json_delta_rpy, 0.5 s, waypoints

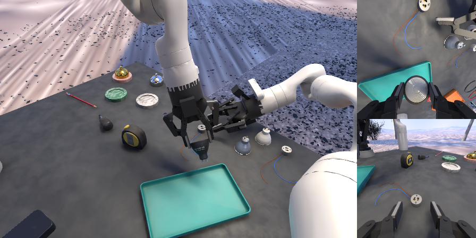R 571 -116 39, -54 71 -46, 80 60 0, 55. L 400 -139 122, -6 -39 -92, 62 -74 27, 48. Camera 33 -312 516, 65 41 -64, 55 -84 2

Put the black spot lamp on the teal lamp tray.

{"right": {"position": {"x": 3.9, "y": -5.7, "z": 5.4}, "rotation": {"roll": -0.1, "pitch": 0.1, "yaw": 0.1}}, "left": {"position": {"x": -50.7, "y": -20.1, "z": -30.9}, "rotation": {"roll": -4.7, "pitch": 19.5, "yaw": 21.6}, "grip": 0.45}}
